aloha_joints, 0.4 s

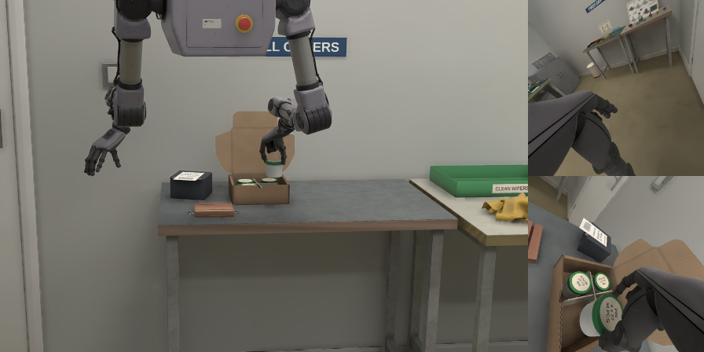R joints -5 14 99 27 -56 -40, 456 -325 152, 13 -17 -98, 82 57 1, 38, tips 15 9 124, 23 80 126, 5 45 63, -12 42 56, -28 40 52. L joints 17 1 78 146 104 -68, 478 280 151, 13 1 -99, 44 -90 4, 96, tips 15 12 123, 26 -105 124, 5 -106 125, -16 -106 122, -40 -102 103. Torso joints 754. Base. Camera -1981 490 671, 93 -30 -22, -30 -95 1
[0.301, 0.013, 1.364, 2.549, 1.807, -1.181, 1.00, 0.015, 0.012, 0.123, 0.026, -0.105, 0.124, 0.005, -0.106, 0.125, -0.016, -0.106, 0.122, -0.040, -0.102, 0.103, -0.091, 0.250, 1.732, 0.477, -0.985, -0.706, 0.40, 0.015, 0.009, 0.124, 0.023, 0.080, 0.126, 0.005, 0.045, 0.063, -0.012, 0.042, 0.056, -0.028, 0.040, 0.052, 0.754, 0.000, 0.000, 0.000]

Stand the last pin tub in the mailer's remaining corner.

[0.302, 0.012, 1.363, 2.550, 1.807, -1.180, 1.00, 0.015, 0.012, 0.123, 0.026, -0.105, 0.124, 0.005, -0.106, 0.125, -0.016, -0.106, 0.122, -0.040, -0.102, 0.103, -0.093, 0.239, 1.734, 0.468, -0.997, -0.710, 0.24, 0.016, 0.023, 0.124, 0.023, 0.065, 0.123, 0.005, 0.045, 0.063, -0.012, 0.042, 0.056, -0.027, 0.040, 0.052, 0.754, 0.000, 0.000, 0.000]
